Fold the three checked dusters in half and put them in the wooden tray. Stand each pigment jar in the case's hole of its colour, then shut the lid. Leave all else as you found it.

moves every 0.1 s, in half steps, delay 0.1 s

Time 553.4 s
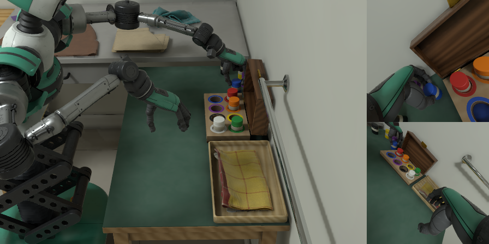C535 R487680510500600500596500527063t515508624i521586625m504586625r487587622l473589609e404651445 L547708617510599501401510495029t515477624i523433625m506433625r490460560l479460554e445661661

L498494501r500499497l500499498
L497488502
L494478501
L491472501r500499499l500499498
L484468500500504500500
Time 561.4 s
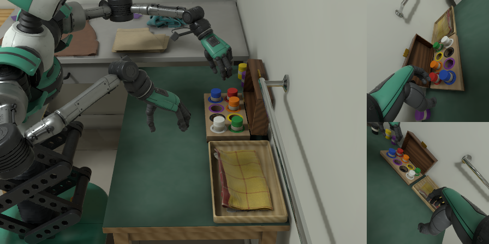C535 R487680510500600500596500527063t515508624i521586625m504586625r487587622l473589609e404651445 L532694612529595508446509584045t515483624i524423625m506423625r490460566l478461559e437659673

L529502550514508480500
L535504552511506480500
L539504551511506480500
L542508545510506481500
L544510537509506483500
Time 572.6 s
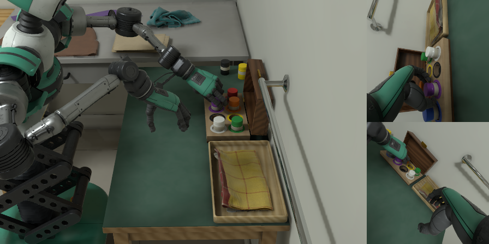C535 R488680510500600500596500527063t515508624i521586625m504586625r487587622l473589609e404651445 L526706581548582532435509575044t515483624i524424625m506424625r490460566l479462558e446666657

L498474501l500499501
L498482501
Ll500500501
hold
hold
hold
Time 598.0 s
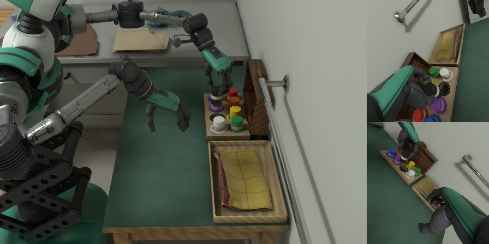C535 R488680510500600500596500527063t515508624i521586625m504586625r487587622l473589609e405651445 L527690571503600497429505570029t515476624i524432625m506433626r490457556l478458551e451657648

L502536483e503510489
L502536492
L500528496
L499520498t500482496
L500512500
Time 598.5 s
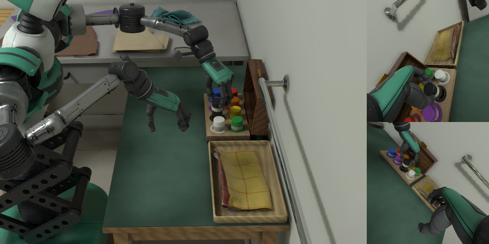C535 R488680510500600500596500527063t515508624i521586625m504586625r487587622l473589609e405651445 L527698567504600496430505571029t515476624i524432625m506433626r490457556l478458551e452660647

hold
hold
hold
L500500500
L502502499
L502508499
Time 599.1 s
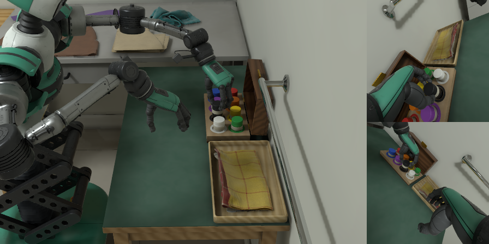C535 R488680510500600500596500527063t515508624i521586625m504586625r487587622l473589609e405651445 L527700567504600496430505571028t514476625i524432625m506433626r490457556l478458551e452660646

L500510500
L498510501
L498510501
L500512500
L500516500
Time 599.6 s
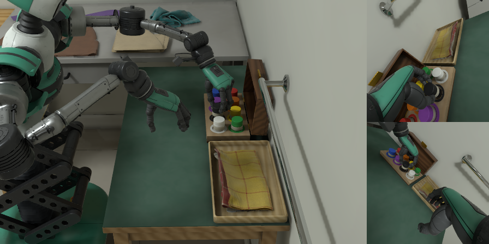C535 R488680510500600500596500527063t515508624i521586625m504586625r487587622l473589609e405651445 L527703567504600496430505571028t514476625i524432625m506433626r490457556l478458551e451662646

L500514500
L498510501
L500504500
L500502500
hold
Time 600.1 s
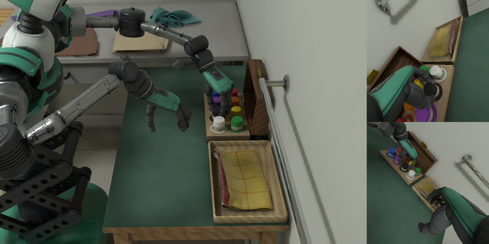C535 R487680510500600500596500527063t515508624i521586625m504586625r487587622l473589609e405651445 L527705567504600496430505571028t514476625i524432625m506433626r490457556l478458551e451663646

hold
Lt501491498i500504499m500505498
Lt501500500i500501500m500501500
Lt500501500i500499500m500499500
Lt500501500i500498500m500498500
Lt500501500
hold
Lt500504500i500496500m500497500
Lt500503500i500498500m500497500
Lt500502500i500498500m500496500r500501502l500501501
Lt501499500r500500504l501502505
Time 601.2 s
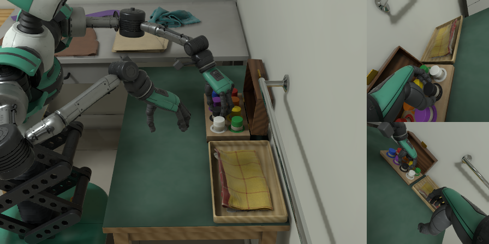C535 R488680510500600500596500527063t515508624i521586625m504586625r487587622l473589609e405651445 L527706567504600496430505571038t514481625i524428625m506428626r490457556l478458551e451663646

Lt501502500i500497500m500496499r500501504l500501504
Lt501501500r500503504l501502504
Lr500503504l500501504
L498500501r500501504l501501504
Lr500500504l500499503
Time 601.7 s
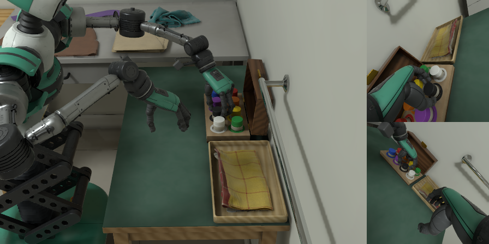C535 R488680510500600500596500527063t515508624i521586625m504586625r487587622l473589609e405651445 L527706567504600496430505571043t515482625i524425625m506424625r490460562l478461557e451663646

Lr500500502l501500502
L500496500r500500502l500500501
L500490500
L500482500t500501500i500499500
L499476498
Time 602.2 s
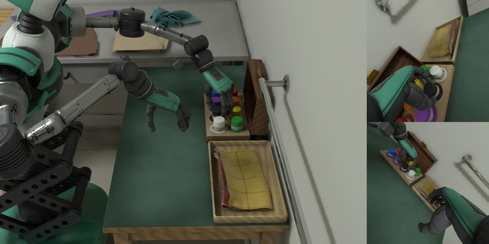C535 R488680510500600500596500527063t515508624i521586625m504586625r487587622l473589609e405651445 L527705567504600496430505571043t515482625i524425625m506424625r490460566l478461559e451662647

L499470498
L500468500
L498464501
L498462501e502478499
L500470500e502480499
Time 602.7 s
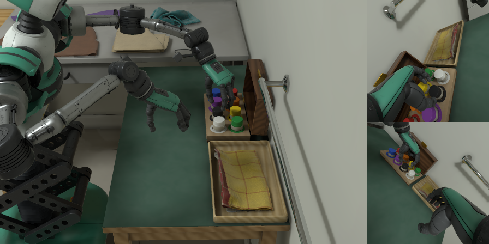C535 R488680510500600500596500527063t515508624i521586625m504586625r487587622l473589609e405651445 L527697567504600496430505571044t515483625i524424625m506424625r490460566l478461559e452659646

L500486500
hold
hold
hold
Lt500501500i499498501m500501500
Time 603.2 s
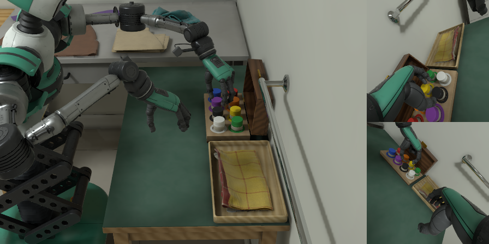C535 R487680510500600500596500527063t515508624i521586625m504586625r487587622l473589609e405651445 L527694567504600496430505571044t515483625i524423626m506424625r490460566l478461559e452657646

Lt500507501i498491502m500509497
Lt500517501i495481501m499525480
Lt500525499i493476498m500531459
Lt500523497i494480496m501521459
Li495489497m501509473
Lm501501488
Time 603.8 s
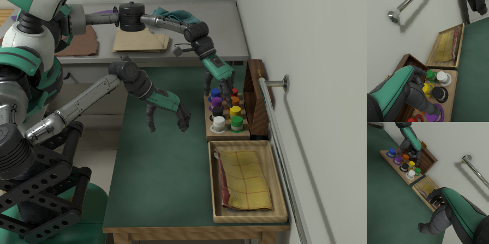C535 R487680510500600500596500527063t515508624i521586625m504586625r487587622l473589609e405651445 L527694567504600496430505571069t515510623i516396624m506456581r490460566l478461559e452657646

Li499499500m500501494
Lm500500496
hold
Lm500500499
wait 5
L500496500498498501500t500499500
L499492503t500498501i500501501
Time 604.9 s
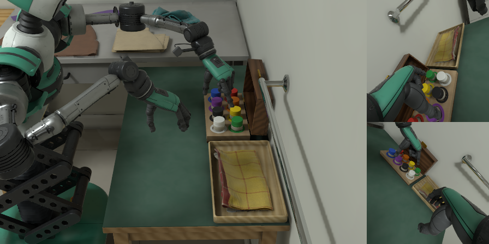C535 R488680510500600500596500527063t515508624i521586625m504586625r487587622l473589609e405651445 L527694567504600496430505571072t515512623i515395624m506456575r490460566l478461559e452657646

L500488504496496500500
L500484504493492500500t500497501i500502501
L501480506491490501500i500502501
L502474508490488499500t500495501i500505501
L505470509487486498500t500495501i500508502m500500499
